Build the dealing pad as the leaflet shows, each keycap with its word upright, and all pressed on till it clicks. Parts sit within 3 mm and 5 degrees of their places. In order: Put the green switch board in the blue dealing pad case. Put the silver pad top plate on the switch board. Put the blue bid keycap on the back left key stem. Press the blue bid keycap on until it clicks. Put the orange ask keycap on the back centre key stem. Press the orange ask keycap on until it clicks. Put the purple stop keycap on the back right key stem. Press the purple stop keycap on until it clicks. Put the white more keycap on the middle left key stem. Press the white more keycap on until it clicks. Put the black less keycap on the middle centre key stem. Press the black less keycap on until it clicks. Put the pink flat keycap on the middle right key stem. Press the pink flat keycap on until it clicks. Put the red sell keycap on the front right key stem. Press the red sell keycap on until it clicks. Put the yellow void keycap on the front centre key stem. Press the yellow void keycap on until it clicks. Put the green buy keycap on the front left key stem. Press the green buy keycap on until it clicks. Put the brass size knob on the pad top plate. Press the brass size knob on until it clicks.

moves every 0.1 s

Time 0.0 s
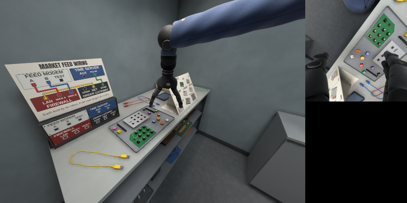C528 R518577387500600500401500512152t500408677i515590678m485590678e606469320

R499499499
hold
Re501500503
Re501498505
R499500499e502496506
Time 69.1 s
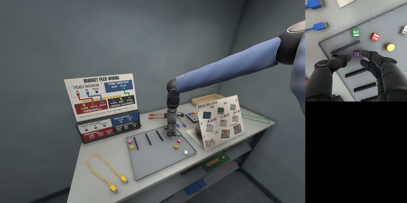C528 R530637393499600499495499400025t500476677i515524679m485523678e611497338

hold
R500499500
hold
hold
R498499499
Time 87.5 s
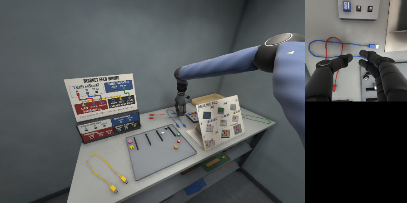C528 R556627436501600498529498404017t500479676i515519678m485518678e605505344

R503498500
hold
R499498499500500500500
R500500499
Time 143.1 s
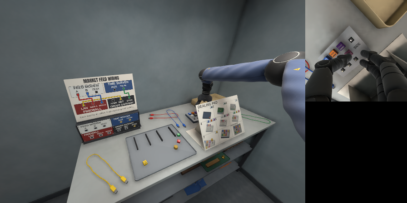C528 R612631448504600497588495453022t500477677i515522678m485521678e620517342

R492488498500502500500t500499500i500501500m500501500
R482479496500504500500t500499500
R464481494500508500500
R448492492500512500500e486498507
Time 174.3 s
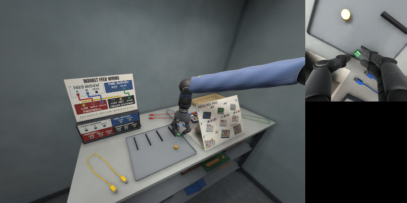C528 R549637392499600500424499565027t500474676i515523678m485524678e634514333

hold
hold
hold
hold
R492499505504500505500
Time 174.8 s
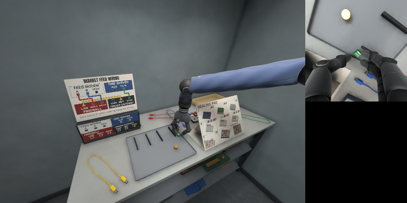C528 R549637392499600500424499565027t500474676i515523678m485524678e634514333

R485499511508500510500
R486502510509500510500
R490505505506500507500
R494505495503500504500
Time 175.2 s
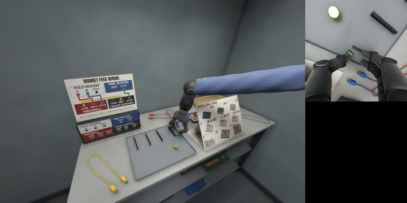C528 R543638396487599510425484564027t500474676i515524678m485524678e640519330

R499502485e512504492
R502499476t500500501e513500489
R503499473e515501488
R502499478t500499501
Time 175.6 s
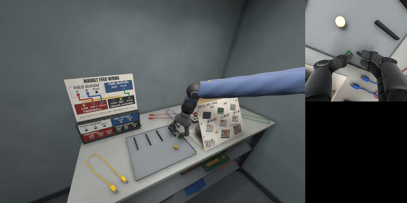C528 R544639389486598511425482564025t500476676i515523678m485524678e645520326

R501499484t500498501
R504495488497500497500
R508492489495500493500t500497501
R511493489493500491500t500499500
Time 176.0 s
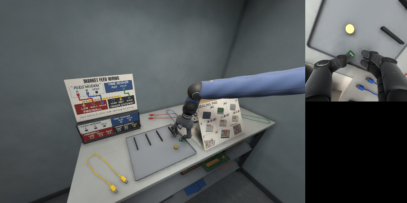C528 R546638383490599508425487565026t500475677i515523678m485524678e645518325

R511496489492500491500
R507499492494501493500
hold
R500499499499500499500
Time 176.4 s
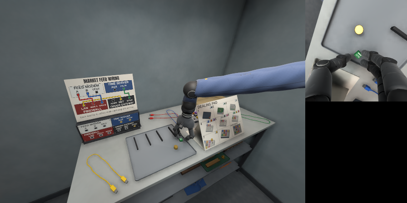C528 R550637379499600500425499566027t500474677i515523678m485524678e640514328

hold
hold
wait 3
R499499499
R499500499
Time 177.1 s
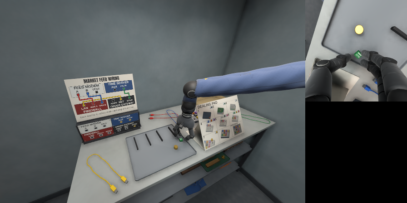C528 R550637379499600500425499566027t500474677i515524678m485524678e640514328

hold
hold
hold
R499504501e498502502
R499510502500499499500
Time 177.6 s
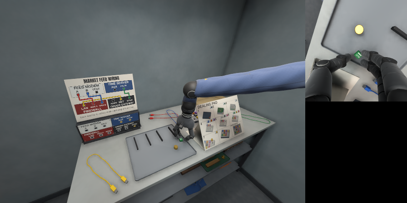C528 R550638379499600500425499566027t500474677i515523678m485524678e640515329

R498513501
R499512500
R499507499
hold
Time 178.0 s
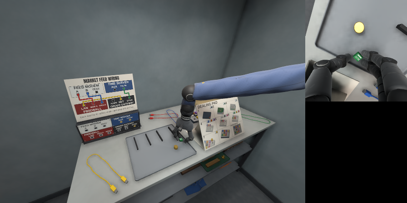C528 R550643380500600500424500565026t500474677i515523678m485523678e639517330

hold
Rt500504500i500496500m500496500
Rt500505500i500495500
Rm500495500
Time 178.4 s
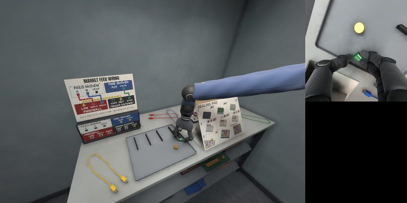C528 R550643380500600500424500565020t500478676i515520678m485520678e639517331

Rt500505500i500495500m500495500
Rt500505500i500496500m500495500
Rt500502500i500499500m500499500
Rt500504498i500498499m500498499
hold
Rt500506498i500495499m500495499
hold
Rm500496499
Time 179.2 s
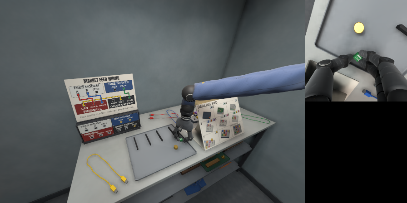C528 R550643380500600500424500565014t500480676i515517678m485518678e639517331

hold
hold
R499486500
R497473503500499500500
R490461514500496500500e491479498
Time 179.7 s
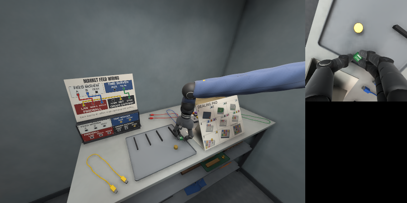C528 R550638381499600500424499565014t500481676i515517678m485517678e639514329

R482461526500492500500e478477506
R475471540500487500500e467483516
R473487548500484500500e460493523
R477496554500480499500e458498525
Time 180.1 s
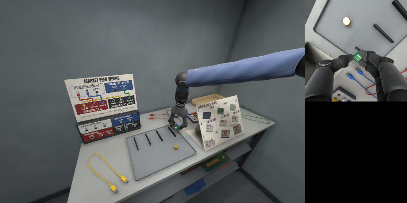C528 R541627396499600499414499551014t500481676i515517678m485517678e626507335

R484498555501475499500e459499523
R497497552501470500500e468498516
R511498547501468500500e477497510
R526498539501467500500e488497504
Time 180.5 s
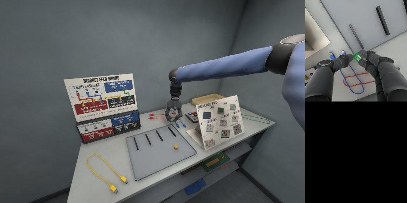C528 R540627417500600499401500513014t500481676i515517678m485517678e612505342

R536498531502466500500e497495499
R545498524502466500500e507497495
R551498519501467500500e516506495
R555499516501467499500e520508494
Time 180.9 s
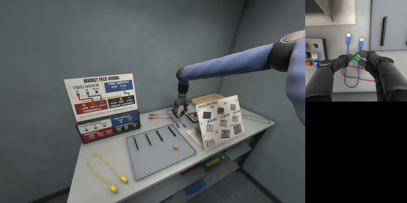C528 R557626429499600499407499464014t500481676i515517678m485517678e614504340

R557499514501467499500e516502493
R557498513501467499500e511496492
R556498512501468499500
R550501512501471499500e513508497
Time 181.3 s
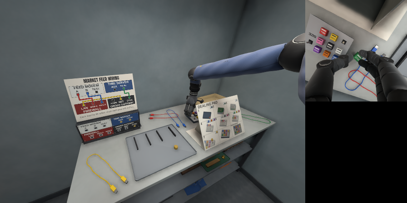C528 R578626435500600500429500430014t500481676i515517678m485517678e620502336

R542507509501475499500e516520501
R525514505500485500500e515528504
R510515502500494500500e511528506
R501509500e505519506
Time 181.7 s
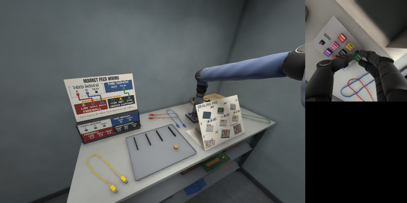C528 R593631438499600500453500412014t500481676i515517678m485517678e626511336

hold
R498498498501500499500
hold
hold
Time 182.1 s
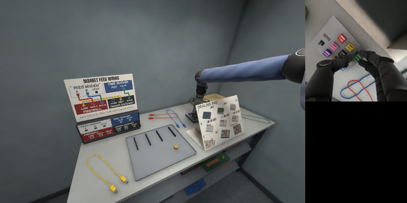C528 R593633438500600501453501412014t500481676i515517678m485517678e627512336

hold
R499503499
R499507499
R499509499
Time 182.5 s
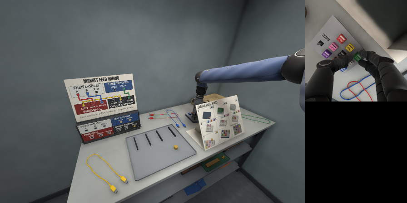C528 R594634438500600501453501412014t500481676i515517678m485517678e627513337

R499508499
hold
hold
R499499499
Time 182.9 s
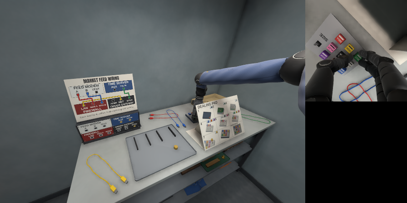C528 R593637438500600501453501412014t500481676i515517678m485517678e628514337

hold
Rt500504499i500497499m500497499
Rt500501500i500499500m500499500
Rt500499500i500501500m500501500
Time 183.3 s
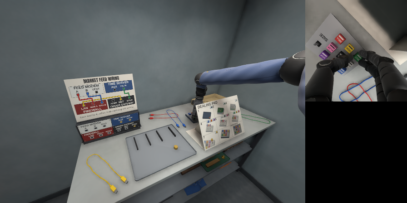C528 R594637438500600501453501412014t500480677i515517678m485517678e628515337

Rt500498500i500502500m500502500
Rt500497500i500503500m500503500
hold
Rt500497500i500502500m500502500
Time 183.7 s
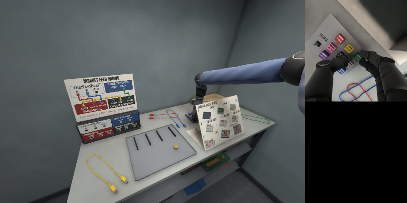C528 R593637438500600501453501412018t500479676i515520679m485520678e628515337

Rt500496500
hold
R499495499t500496501
R499492500t500495502
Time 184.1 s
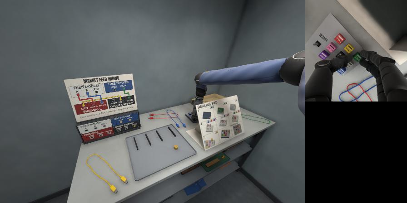C528 R593637438500600501453501412020t500478676i515520679m485521678e628514337

R499489500
R499489499
R499489499t500501500i500501500
R499490499
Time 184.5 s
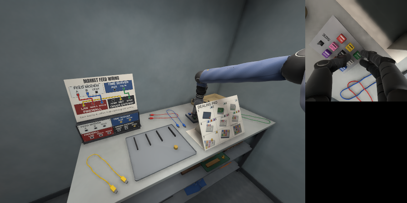C528 R594633438500600501453501412024t500475677i515521679m485521678e627513336

R499493499t500503500
hold
R499498499t500501500
hold
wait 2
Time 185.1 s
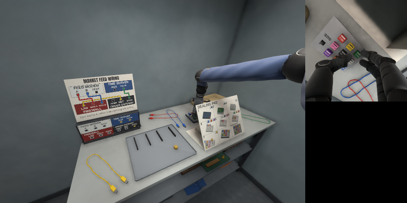C528 R593631438500600501453501412021t500477677i515521679m485521678e627512336

hold
R499498499
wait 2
R496497493498500501500
R492497487497500502500
R491497484497500502500
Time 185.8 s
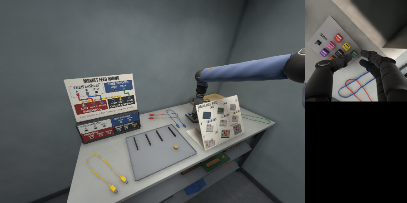C528 R592631435499600498453498412021t500477677i515521679m485521678e628512335

R492499485497500502500
R494501491
R497504496
R499506500
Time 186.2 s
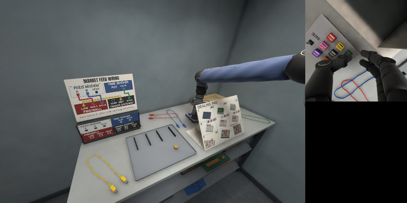C528 R590633432497600496453495412021t500477677i515521679m485521678e629512335

R500507500
R500506500
R499507499t500499500
R499507499499500500500
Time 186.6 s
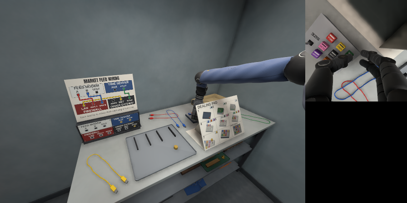C528 R590634433497600497453496412019t500480675i515521679m485521678e629514336

Rt500497501
R499501498
R498495497t500495503
R498490497
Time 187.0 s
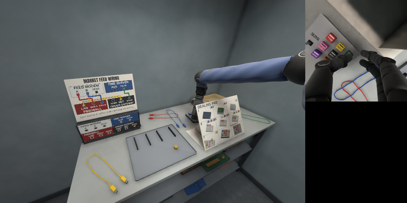C528 R590633432497600496453495412022t500477677i515521679m485521678e629513336

R498487498t500496502e496494500
R499489498t500500499
Rt500502499
hold
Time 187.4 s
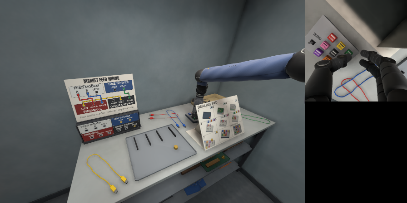C528 R590630432497600496453495412022t500476677i515521679m485521678e629511335

hold
hold
R492488496500499500500t500497500i500503500m500504500
R483479492500498500500
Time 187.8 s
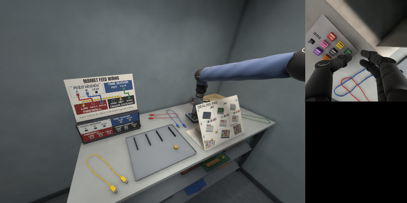C528 R588628431497600496454495412024t500476677i515523679m485522678e628510334

R466482486501496500500m500503500
R451493479501493499500
R443500476501492499500e487496506
R441500475500492500500e485496507
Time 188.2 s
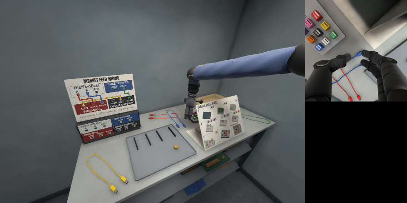C528 R572625424498600497461497408028t500474677i515524679m485524678e625506334

R442499474500492500500e485497507
R443499473501492500500e484497508
R444500471501491500500e484497508
R446500468500491501500e485498507
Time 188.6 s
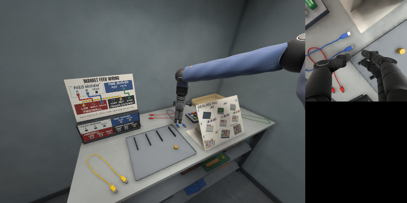C528 R548626413499600498472498404028t500474677i515524679m485524678e619503337

R451500462500491501500e489498505
R457499456501491500500e494496501
R471499448501492500500e505496496
R485500442500492501500e515497490
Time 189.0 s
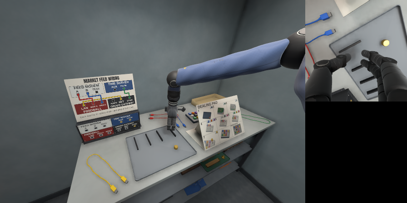C528 R531626392500600500486500401028t500474677i515524679m485524678e616500337

R503500440500493501500e527498483
R513502441500495501500e532500480
R516509450499496500500
R513518461499497500500
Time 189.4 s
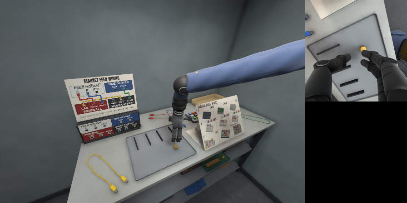C528 R535629370499600501493501400028t500474677i515524679m485524678e627499330

R507522478
R502520491
R499511498
R499504499
